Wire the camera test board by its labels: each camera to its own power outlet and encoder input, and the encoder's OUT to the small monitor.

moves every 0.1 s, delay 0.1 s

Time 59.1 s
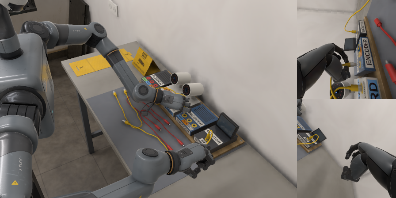C541 R548674378559581501568450554013t517526608i526566609m506544575r487540567e443621305 L549705481569558543431535563001t516468608i525446610m506455564r486457556e443647533

L503504501
L503502501
L503501501
L502501501500500499500
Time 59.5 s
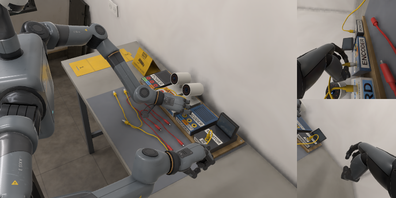C541 R548674378559581501568450554013t517526608i526566609m506544575r487540567e443621305 L549708481568559543430535562001t516468608i525446609m506455564r486457556e444647532

L500501500501499498500
L497502498503499496500
L496503497505499495500t502490496i499509495
L496503497505499494500t503488495i499510494
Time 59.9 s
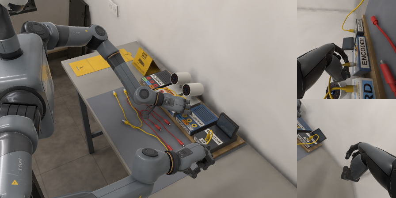C541 R548674378559581501568450554013t517526608i526566609m506544575r487540567e443621305 L550709481570556545431536563001t515468608i525446609m506455564r486457556e444648531

L496503498505499494500t503487494i499512493
L496503498504499495500t504486493i499513491
Lt505484492i499515490
L498503500501500499500
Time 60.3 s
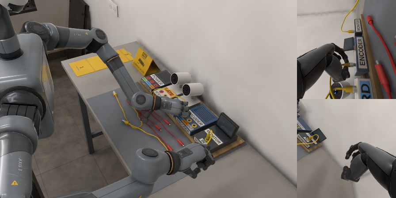C541 R548674378559581501568450554013t517526608i526566609m506544575r487540567e443621305 L548709480573547549433537564001t514468608i525446610m506455564r486457556e445651530

hold
hold
hold
Lt506478488i498521485
L499504501t507476486i498522482
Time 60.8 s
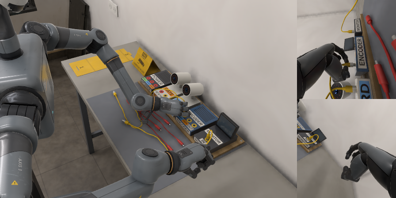C541 R548674378559581501568450554013t517526608i526566609m506544575r487540567e443621305 L548709479574545550433538564001t514468608i525446610m506455564r486457556e445652530

L498505502t507475485i498523481
L498507502
L497508503t508476486
L497510504
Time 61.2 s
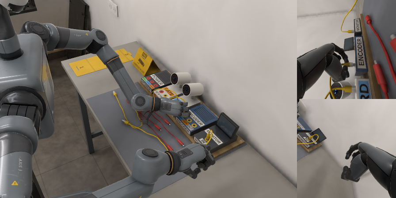C541 R548674378559581501568450554013t517526608i526566609m506544575r487540567e443621305 L549709480574545550434538564000t513466607i525445610m506455564r486457556e445652529

L497512505
L496513505
L496513505t509477486i498525481
R501500502 L496513505
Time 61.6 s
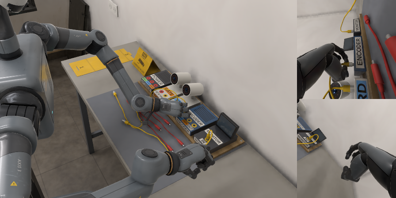C541 R548674377559581501568450554013t517526608i526566609m506544575r487540567e443621305 L548710480574545550434539564000t512464607i525445610m506455564r486457556e444653529

hold
L497512506
hold
hold
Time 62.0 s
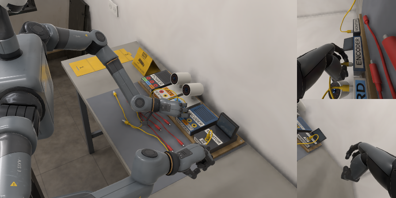C541 R548674378559581501568450554013t517526608i526566609m506544575r487540567e443621305 L548710480575545549434539564000t511463607i525444610m506455564r486457556e444653529

L496512505
L496513505
Lt510478486i498527479
L496514505
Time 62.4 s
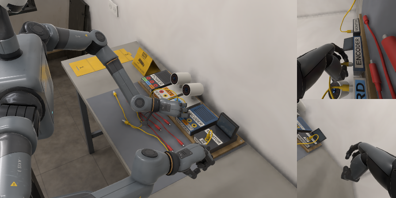C541 R548674378559581501568450554013t517526608i526566609m506544575r487540567e443621305 L548711480575545550434539564000t511463607i525444611m506455564r486457556e444653529

hold
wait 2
L496513506
L496514506
hold
